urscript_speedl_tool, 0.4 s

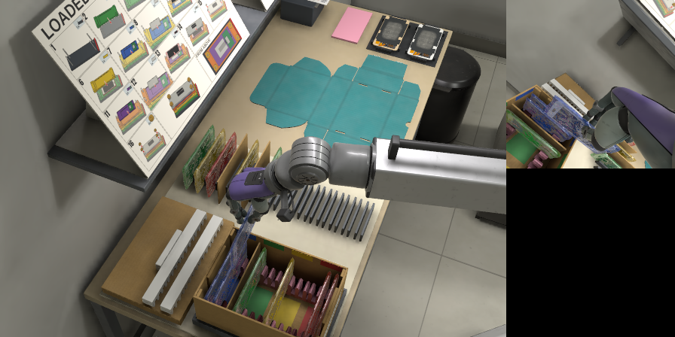R -17 983 681, 0 100 1, -95 0 33, 4, tips 15 38 122, 24 57 122, 6 57 122, -8 28 65, -17 31 56. Base. Camera 1205, 0 77 63, 100 0 0

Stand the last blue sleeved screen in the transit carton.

speedl(in_tool([0.130, 0.004, 0.005, -0.01, 0.00, -0.02]), a=5)
rq_move(255)
set_thumb([0.000, 0.000, 0.000])
set_index([0.000, 0.000, 0.000])
set_middle([0.000, 0.000, 0.000])
set_ring([0.000, 0.000, 0.000])
set_little([0.000, 0.000, 0.000])
set_base([0.000, 0.000, 0.000])
